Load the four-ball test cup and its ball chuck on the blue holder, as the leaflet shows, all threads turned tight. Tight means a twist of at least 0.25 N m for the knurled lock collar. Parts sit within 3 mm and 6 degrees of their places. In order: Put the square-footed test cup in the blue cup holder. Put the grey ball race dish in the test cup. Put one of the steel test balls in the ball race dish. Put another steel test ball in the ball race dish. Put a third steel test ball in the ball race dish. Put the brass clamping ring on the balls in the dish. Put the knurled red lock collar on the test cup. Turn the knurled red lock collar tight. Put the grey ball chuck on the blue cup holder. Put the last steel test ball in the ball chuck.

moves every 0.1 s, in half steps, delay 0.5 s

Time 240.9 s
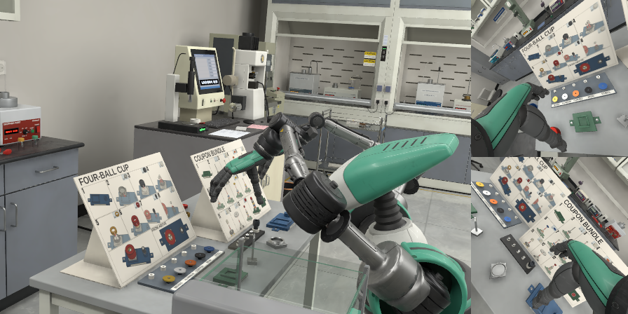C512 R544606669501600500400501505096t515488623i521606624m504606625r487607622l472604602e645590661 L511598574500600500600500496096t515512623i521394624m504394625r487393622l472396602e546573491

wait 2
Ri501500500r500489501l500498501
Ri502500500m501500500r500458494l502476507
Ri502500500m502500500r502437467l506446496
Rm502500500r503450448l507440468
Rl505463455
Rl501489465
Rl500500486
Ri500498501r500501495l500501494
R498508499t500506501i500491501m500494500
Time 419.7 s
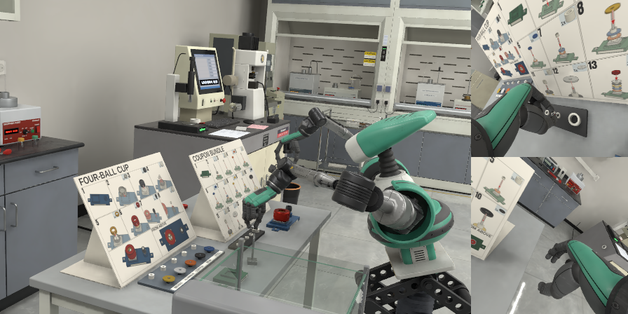C512 R560614774500600500411500546050t515514625i524580626m506580626r490540566l479539560e643598815 L526643661500600501596500527001t515466624i516443626m506456570r490459562l479461556e588592590

L567502598500552500500m500499498r500499499l500499499e479490536
L567502598501552498500e479488541
L565502597503552499500e477492544
L557502586503546499500e478494543
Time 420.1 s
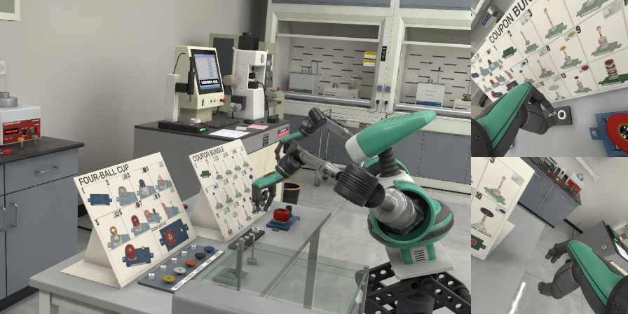C512 R560614774500600500411500546050t515514625i524580626m506580626r490540566l479539560e643598815 L535633674500600499600500495001t515466624i516444626m506456567r490459559l479460553e588588592

L547502570501538498500
L535502552500526500500
L527502537502516501500
L516500523503508499500
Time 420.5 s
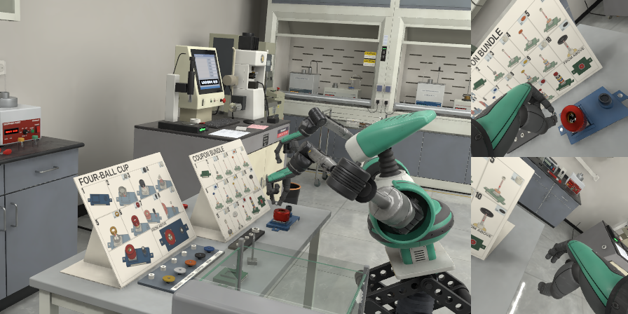C512 R560614774500600500411500546050t515514625i524580626m506580626r490540566l479539560e643598815 L548633694500600499591500458001t515466624i516444626m506455565r490458558l478459552e584585600

L509500513
L504500506
L503498504
hold
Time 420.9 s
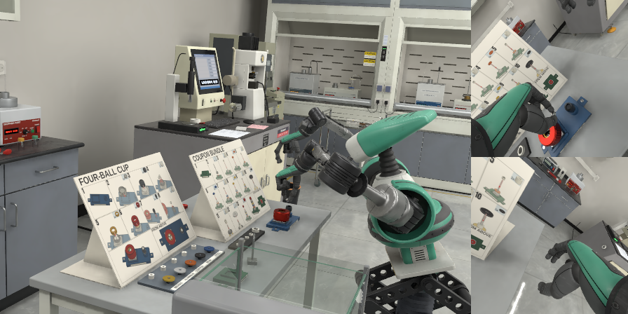C512 R560614774500600500411500546050t515514625i524580626m506580626r490540566l479539560e643597815 L559633709500600499576499435001t515466624i516444626m506455564r490458558l478459552e580584608

hold
L500500500
hold
hold
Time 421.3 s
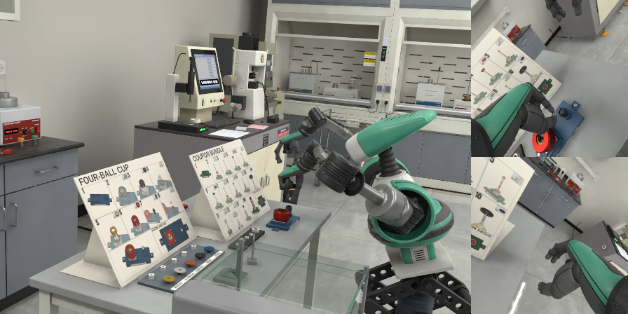C512 R560614774500600500411500546050t515514625i524580626m506580626r490540566l479539560e643597815 L561634713500600500574500432001t515466624i516444626m506455564r490458558l478459552e579584610

hold
L501502503
L501506507
L502512510
L501514512
L501512512
L502510510499500502500
L502514505
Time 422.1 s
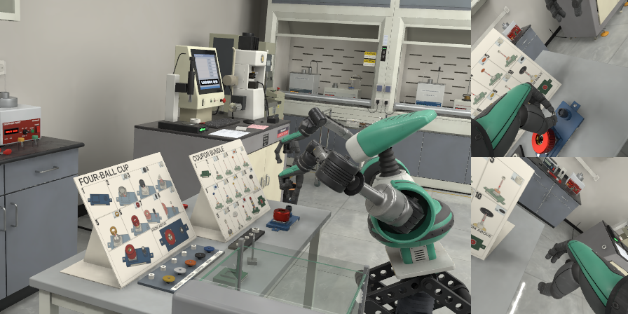C512 R560614774500600500411500546050t515514625i524580626m506580626r490540566l479539560e643597815 L561634713500600500574500432001t515466624i516444626m506455564r490458558l478459552e579584611

L502518501
L500514500e500500500
Le503496499
hold
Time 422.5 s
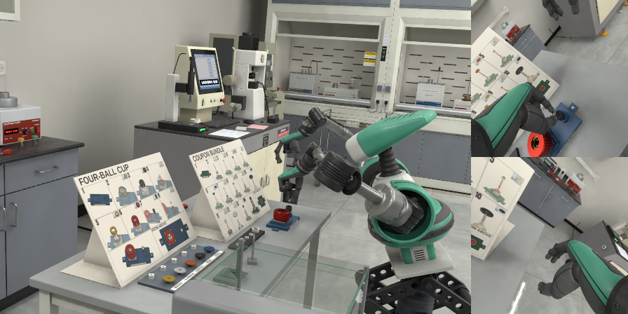C512 R560614774500600500411500546050t515514625i524580626m506580626r490540566l479539560e643597815 L561636715500600500574500432001t515466624i516444626m506455564r490458558l478459552e578585613

hold
hold
Lt500496499i500503499
Lt500501500i500501500
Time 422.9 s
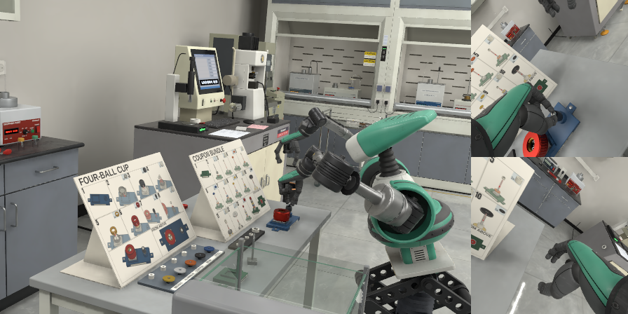C512 R560614774500600500411500546050t515514625i524580626m506580626r490540566l479539560e643597815 L561640716500600499574500432001t515466624i516444626m506455564r490458558l478459552e577585614

Li500499500
Lt500502500i500499500
Lt500502500i500498500
Lt500502500i499497500
Lt500507500i499490500m500500502r500501502l500501501
Lt500507500i499490500m500503504r500503503l500500503
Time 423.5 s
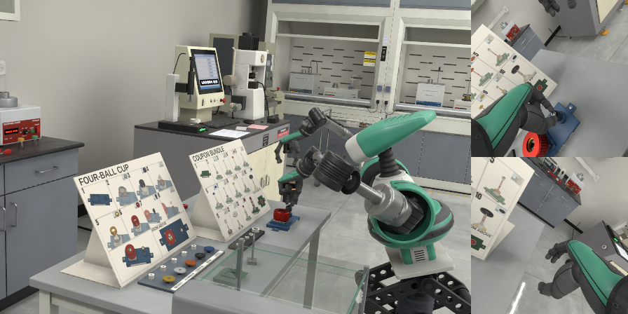C512 R560614774500600500411500546050t515514625i524580626m506580626r490540566l479539560e643598815 L561640716500600499574500432003t515466624i516443626m506455564r490458558l478459552e577585614

Lm500502505r500501506l500501503
Lm500500503
Lm500500502l501502504
Lm500500502r500500502
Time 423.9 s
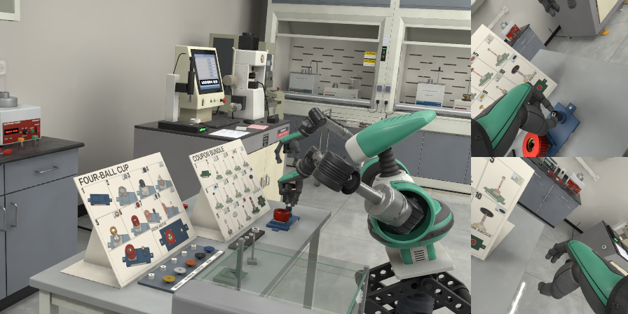C512 R560614774500600500411500546050t515514625i524580626m506580626r490540566l479539560e643598815 L561640716500600499574500432006t515469625i516441626m506455564r490458558l478459552e577585614

Lm500500502r500500502
Lm500500502l500500502
Lm500500502
Lm500500502
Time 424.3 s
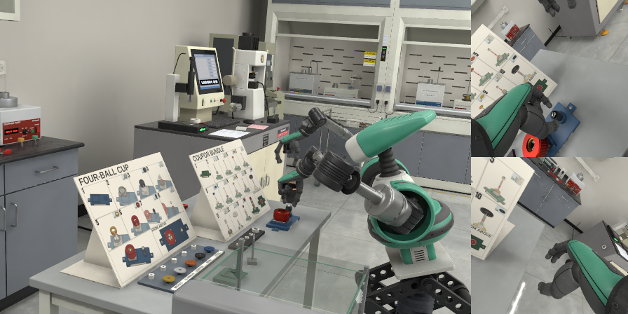C512 R560614774500600500411500546050t515514625i524580626m506580626r490540566l479539560e643598815 L561640716500600499574500432016t515476624i515431626m507457569r490460563l478460555e577585614

Lm500500502
Lm500499502
L500492500
L500480500
L501462498
L502448496
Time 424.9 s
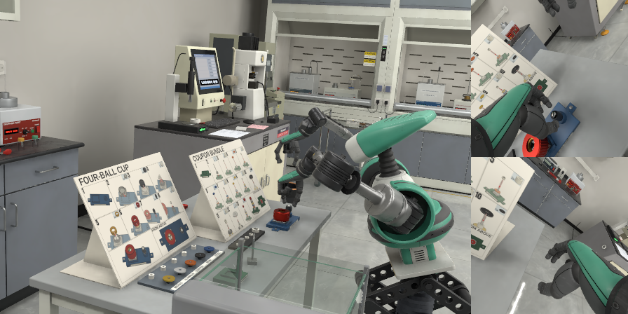C512 R560614774500600500411500546050t515514625i524580626m506580626r490540566l479539560e643598815 L561640716500600499574500432017t515476624i515431626m507457573r490459566l479461559e577585614

L502436486502500501500
L505428469503500499500e523484469
L509432458e527486462
L510442456
L507458461
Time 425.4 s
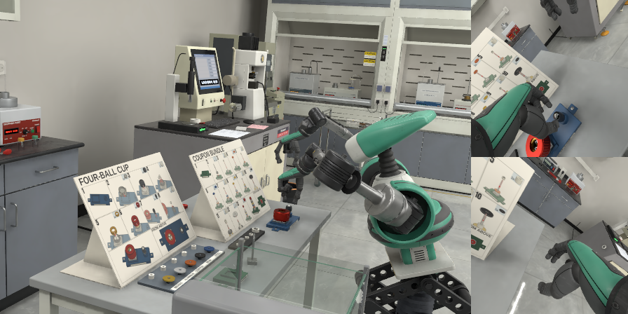C512 R560614774500600500411500546050t515514625i524580626m506580626r490540566l479539560e643598815 L561636716500600499574500432017t515476625i515431626m507456574r490459566l479461559e578584614

L505470471
L504482482
L503488488
L501492494
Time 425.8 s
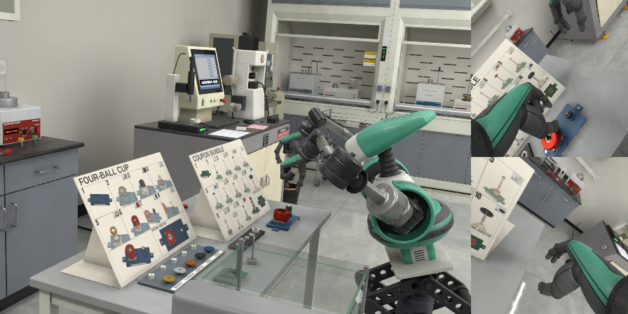C512 R560614774500600500411500546050t515514625i524580626m506580626r490540566l479539560e643598815 L562622711500600501574501432017t515476625i515431626m507456574r490459566l479461559e582581608

hold
hold
hold
hold
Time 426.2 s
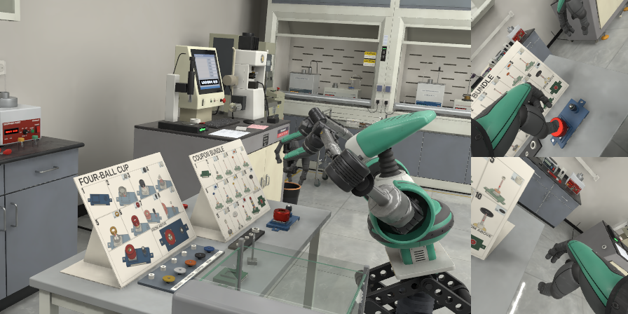C512 R560614774500600500411500546050t515514625i524580626m506580626r490540566l479539560e643598815 L563615705500600501573501432017t515476625i515431626m507456574r490459566l479461559e585581603

hold
hold
hold
hold
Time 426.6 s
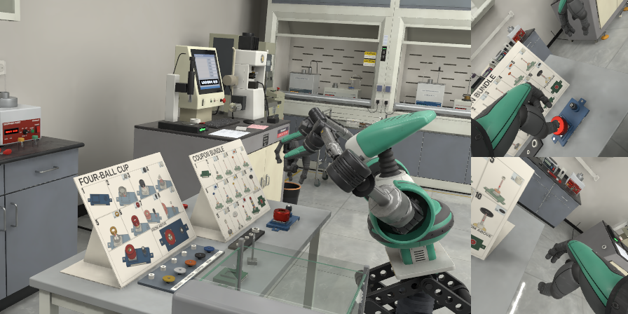C512 R560614774500600500411500546050t515514625i524580626m506580626r490540566l479539560e643598815 L563614704500600500573500432017t515476625i515431626m507456574r490459566l479461559e585581603

hold
L501498498
hold
hold
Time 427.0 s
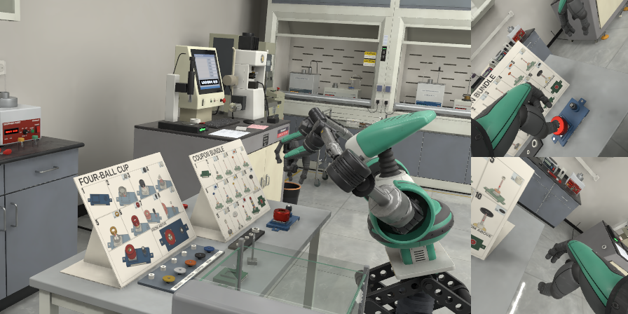C512 R560614774500600500411500546050t515514625i524580626m506580626r490540566l479539560e643598815 L563614704500600500574500432017t515476625i515431626m507456574r490459566l479461559e585581603

hold
hold
hold
hold
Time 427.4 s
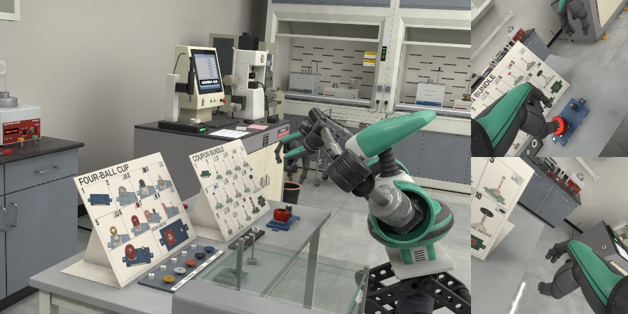C512 R560614774500600500411500546050t515514625i524580626m506580626r490540566l479539560e643598815 L563614704500600500574500432017t515476625i515431626m507456574r490459566l479461559e585581603

done
